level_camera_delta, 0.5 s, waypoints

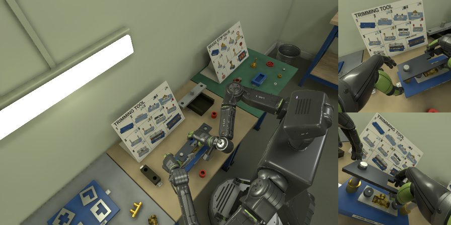R 71 1032 571, -30 93 22, -66 -37 65, 25, tips 15 27 123, 23 70 125, 6 63 123, -10 43 56, -22 42 51. L -22 1027 455, 28 90 34, 74 3 -68, 70, tips 15 -4 124, 23 -89 126, 6 -89 126, -10 -40 66, -22 -40 59. Base. Camera 1143, -5 79 60, 100 6 0

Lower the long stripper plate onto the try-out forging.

R500503499499500500485t501510498i499492498m500497500r500500500l500500500 L500501500500500500501t500500500i500500500m500500499r500500500l500500499 B500500500
